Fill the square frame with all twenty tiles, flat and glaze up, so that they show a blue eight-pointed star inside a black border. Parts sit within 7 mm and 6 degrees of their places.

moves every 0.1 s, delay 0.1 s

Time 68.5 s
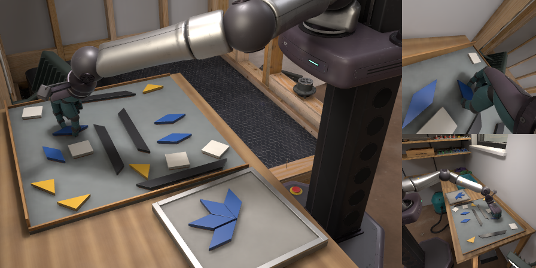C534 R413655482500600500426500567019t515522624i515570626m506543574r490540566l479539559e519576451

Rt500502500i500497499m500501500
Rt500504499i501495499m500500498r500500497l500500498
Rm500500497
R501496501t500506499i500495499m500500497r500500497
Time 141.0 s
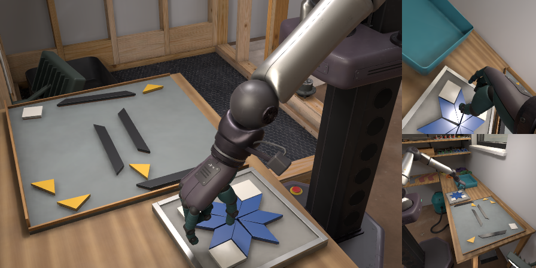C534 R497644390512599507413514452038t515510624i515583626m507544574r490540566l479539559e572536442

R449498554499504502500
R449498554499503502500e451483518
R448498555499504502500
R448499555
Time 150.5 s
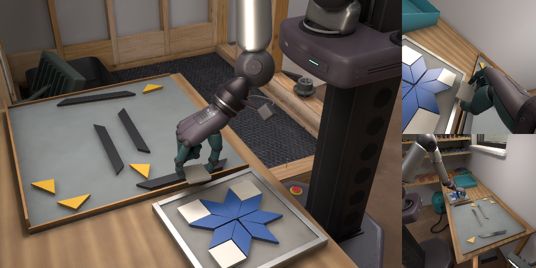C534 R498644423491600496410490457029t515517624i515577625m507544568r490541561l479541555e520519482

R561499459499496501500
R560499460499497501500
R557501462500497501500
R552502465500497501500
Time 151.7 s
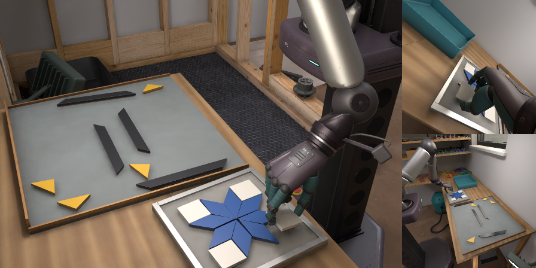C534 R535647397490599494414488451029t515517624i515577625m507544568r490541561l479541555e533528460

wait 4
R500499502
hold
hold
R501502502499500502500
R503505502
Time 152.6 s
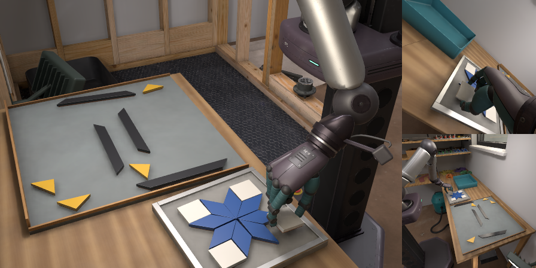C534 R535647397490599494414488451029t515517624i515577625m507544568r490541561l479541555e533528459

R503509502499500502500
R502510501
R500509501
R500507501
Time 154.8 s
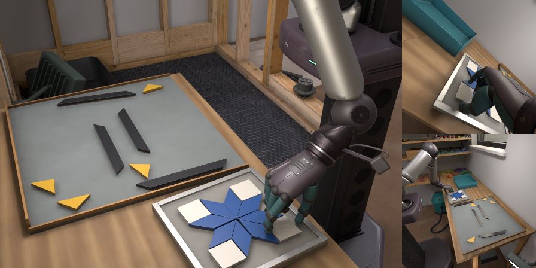C534 R535652397488599493414486451037t515511624i515583625m507544573r490541564l479539558e533532457

R499486502
R493483506500498500500l500500501
R483481512500495500500
R470483521501492499500
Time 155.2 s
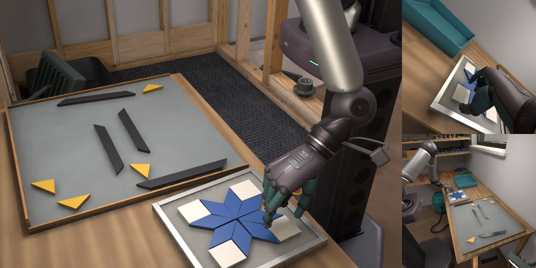C534 R533647399488599493415486449037t515511624i515583625m507543574r490541565l479539559e532528460

R456487529501489498500
R446491537502486497500
R439495542502485497500
R437497544502484497500e469487556
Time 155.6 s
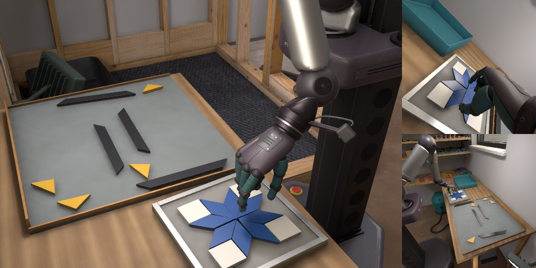C534 R518644408491599493422489438037t515510624i515583625m507543574r490541565l479539559e525520474

R436499545502483497500e468492558
R435499546503483497500m500500501r500499501e469496559
R435499546503483497500
R435499546503484498500
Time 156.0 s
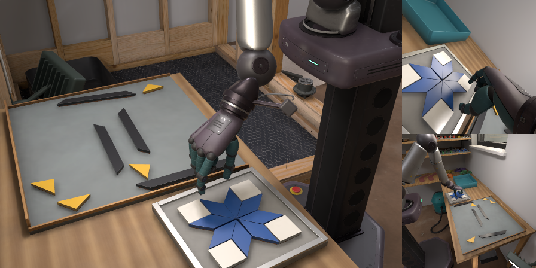C534 R500644419495600494433492426037t515510624i515583625m507543574r490540566l479539560e518518487

R436500546503484498500
R438501544503484498500
R442503541503485498500
R448504536503487498500
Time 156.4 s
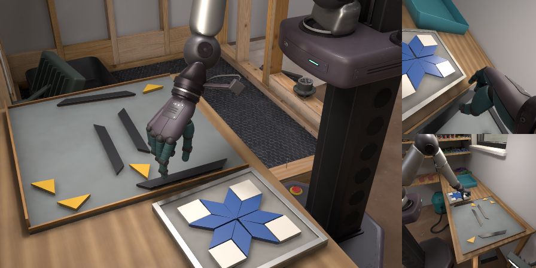C534 R480644432498600497447496416037t515510624i515583625m507543574r490540566l479539560e509520505

R456506531502489499500
R465507525502491499500
R474507519501493500500
R482507513
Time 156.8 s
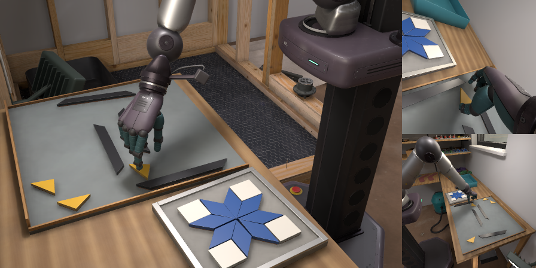C534 R465646442500600500458500409037t515510624i515583625m507543574r490540566l479539560e503527518

R490505508
R495504504500499500500
hold
hold
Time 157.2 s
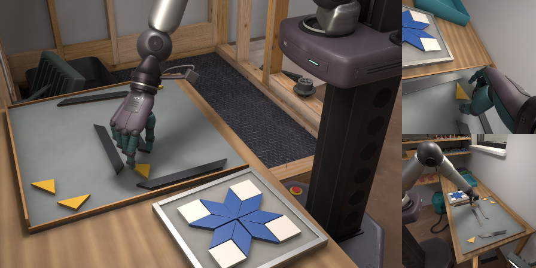C534 R463648444500600500460500408037t515510624i515583625m507543574r490540566l479539560e501529520

hold
R501499501
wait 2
R501500501t500505500i500495500
R500501501
R500503501t500505500i500495500
R500503500t500504500i500495500
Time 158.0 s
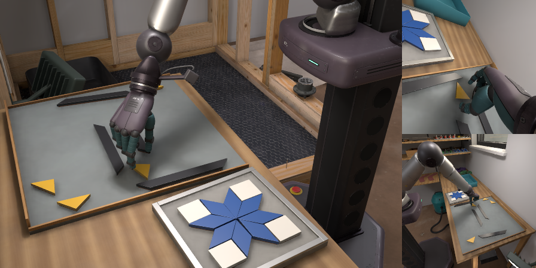C534 R463648444500600500460500408031t515514624i515579625m507543574r490540566l479539560e501530520

R501504500t500503500i500495500
R501505500t500503500
R501508501t501500500i500499500
R501511501t501505500i501495500m500500498r500501498l500500499
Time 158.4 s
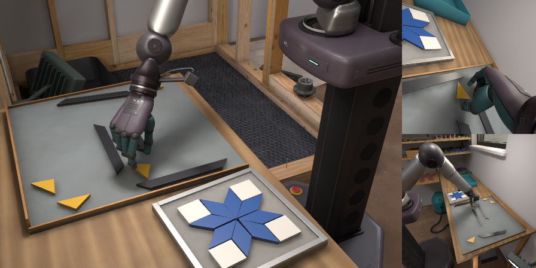C534 R463650444500600500460500408026t515518624i515574625m507543574r490540566l479539560e500531520

R501513501t500502500i500499500m499500500r500501500l501500500
R501513501t500504500i500496500m500500499r500500499l500500499
R500510500t499500500i500502500m500500501r500500501l500500501
R500508500i500502500
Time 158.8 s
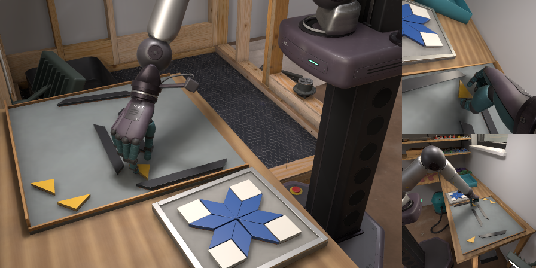C534 R463653444500600500460500408022t515520624i515571625m506543574r490540566l479539559e498534520

hold
hold
R501500501
hold
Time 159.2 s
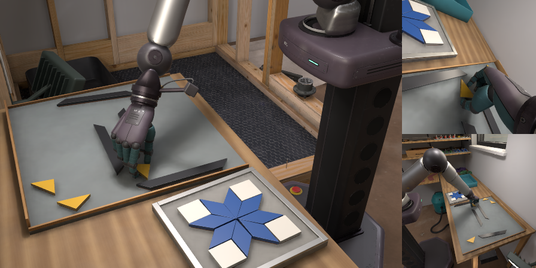C534 R462655444500600500460500408023t515520624i515573625m506543574r490540566l479539560e497535520

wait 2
Rt500506500i499494500
Rt501502500i500498500
Rt501506499i501495499m500500498r500500498l500500498
Rt501505499i501495499m500500497r500500497
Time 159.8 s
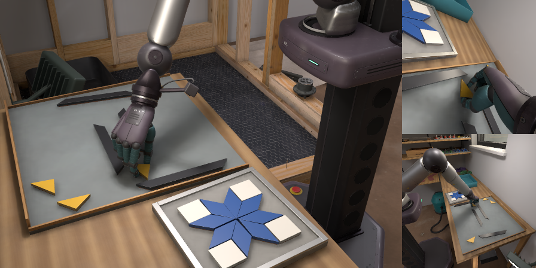C534 R463655444500600500460500408018t515524624i515570625m507543574r490540566l479539560e497535520

Rt500505499m500500497l501500497
Rm500500497r500500497
Rt500502500i500498500m500500497r500500497l501500498
R501495500l500501498
R501490500m500500498r499501498
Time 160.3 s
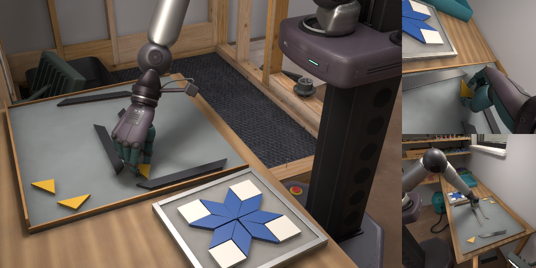C534 R463655444500600500460500408014t515526624i516568625m507544570r491540562l479539557e497535520

R501483499t500503500i500497500
R503478497
R508474488501501499500t500504499
R515474478502503498500i500496499
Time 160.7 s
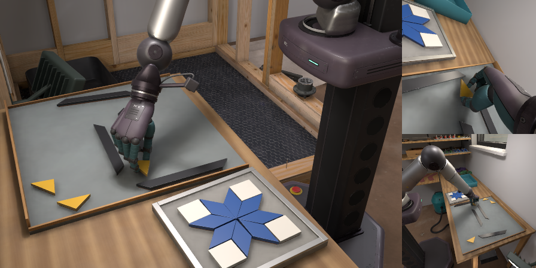C534 R463651444500600500460500408014t515527624i515568625m507544568r490541560l479540555e499532520

R524478463503505497500t500504499i500495499
R531484451503507496500
R536490442504508496500
R539495438504509496500
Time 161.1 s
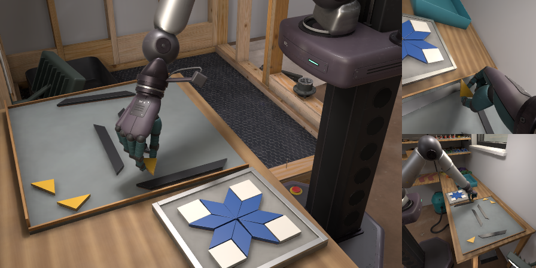C534 R470644433504600503455504411013t515527624i515567625m507543568r490541560l479540555e509522501

R541497437504509495500
R540498437503509495500
R538499441503508496500t500505499l500500499
R536501445503507496500i501495499e552507434
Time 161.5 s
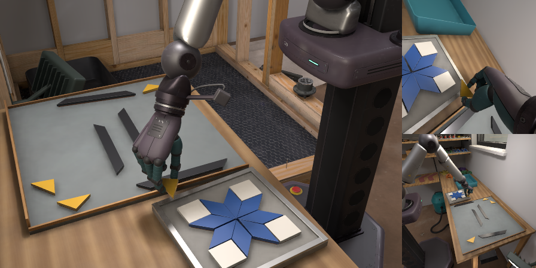C534 R483644413510599506447511416013t515527624i515567625m507543568r490541560l479540555e523520476

R531503453502506497500e547510445
R526504460502505497500e539512456
R520504470501504498500
R515504479501503499500
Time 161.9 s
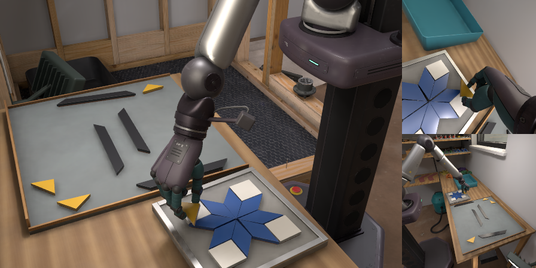C534 R491645400514599508442515420013t515527624i515567625m507543568r490541560l478540554e534522464

R509504487
R505502493
R503502497500501499500
hold
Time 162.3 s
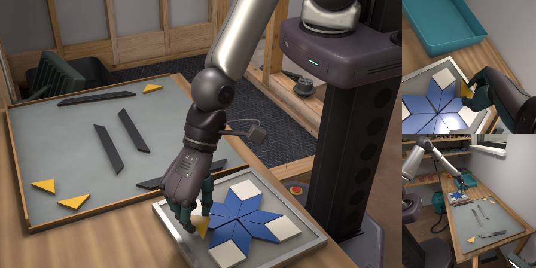C534 R495646394515598509440516421013t515527624i515567625m507543568r490541560l478540554e539525458

hold
hold
hold
R500502500501501499500
R500505499503501498500
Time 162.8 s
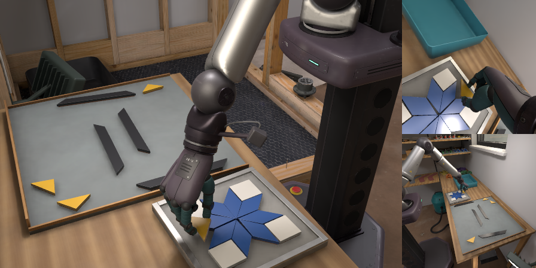C534 R495647394516598509440517422013t515527624i515567625m507543568r490541560l478540554e539525457

R500509499503501498500
R501511500502501498500
R500510501
R501507502
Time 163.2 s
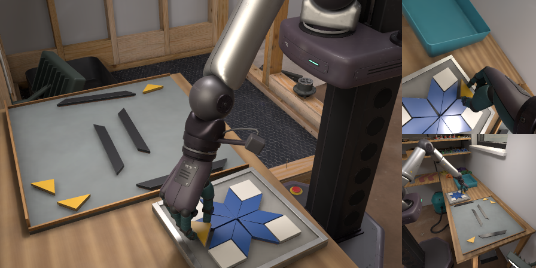C534 R495650393518598512439520423013t515527624i515567625m507543568r490541560l478540554e540528455

R502504502
R503503503
hold
hold
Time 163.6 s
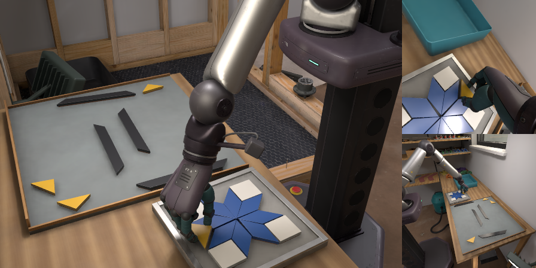C534 R496651393518598511439520423013t515527624i515567625m507543568r490541560l478540554e539529455

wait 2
R501499501t500502500i500497500
Rt500499500i500499500
Rt500498500i500502500
Rt500496500i500504500
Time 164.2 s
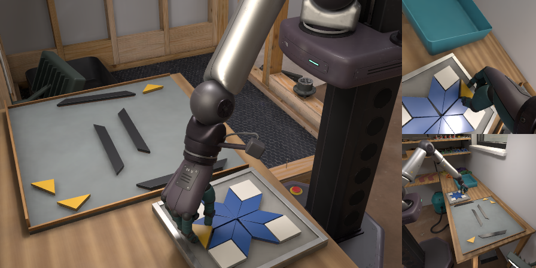C534 R496652394518598511439520423014t515526624i515568626m507543568r490541560l478540554e539529455

Ri500504500
Rt500497500i500503500m500500502r500500502l500500501
Rt500498500i500502500m500500504r500499503l501499503
Rm500500505r500498503l501498503
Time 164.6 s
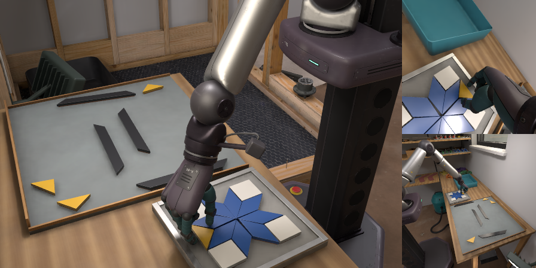C534 R496652394518598511439520423020t515523624i515572626m507543569r490541561l478540555e539529455

Rt500499500r500499503l501499503
Rm500500503
R501498502r500500502
R501495502r500500502l500500501
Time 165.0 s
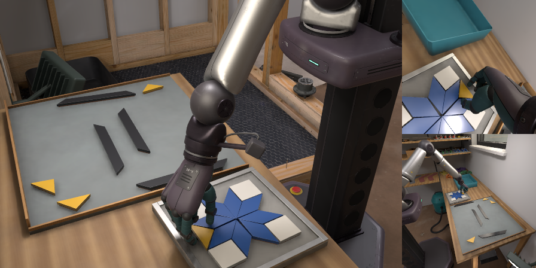C534 R496652394518598511439520423021t515522624i515573626m507543574r490540565l479539558e539529455

R500491502l500500501
R498486502
R492482504499498501500
R483480507499495502500
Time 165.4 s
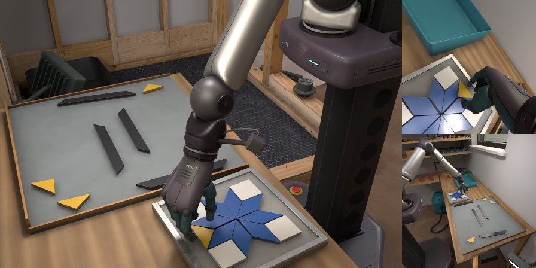C534 R496649394518598511439520423021t515522624i515573626m507543574r490540566l478539559e540528455

R469483512498491503500
R456487517497486503500
R444491522497483504500
R437494525496482505500
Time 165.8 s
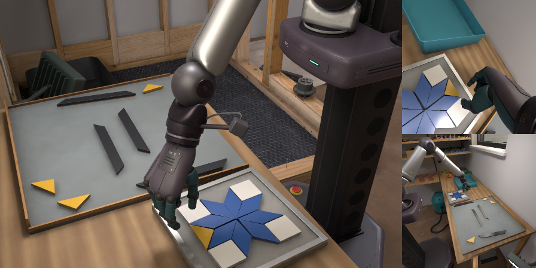C534 R484644398514598511449517416021t515522624i515573626m507543574r490540566l478539559e529526464

R433496526495481505500
R432498526495481505500
R431498527494480504500e449531541
R432499527494480504500e454536538
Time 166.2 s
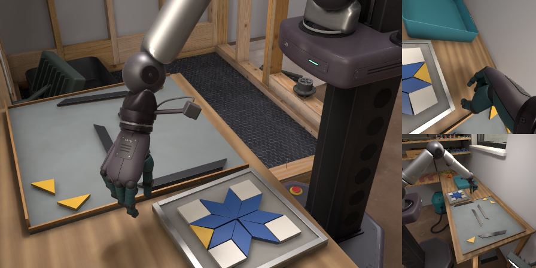C534 R465644404507599509465511407021t515522624i515573626m507543574r490540566l478539559e515530474

R435500526494481504500
R439502524494483503500
R446504522495485503500
R454506519496487502500
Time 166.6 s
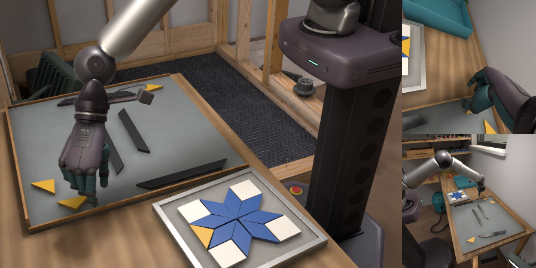C534 R443644412502600504486504401021t515522624i515573626m507543574r490540566l478539559e500545486

R464507516496489502500
R473507512497492502500
R482507509498495501500
R490505505499497501500
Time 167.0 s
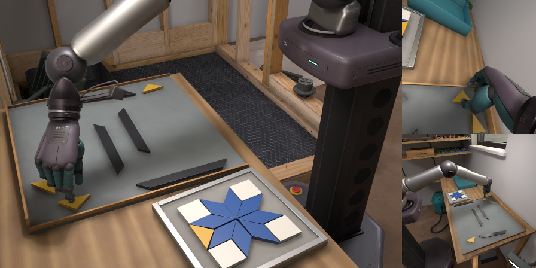C534 R433646415500600501495501400021t515522624i515573626m507543574r490540566l478539559e495554489

R495504503
hold
hold
hold
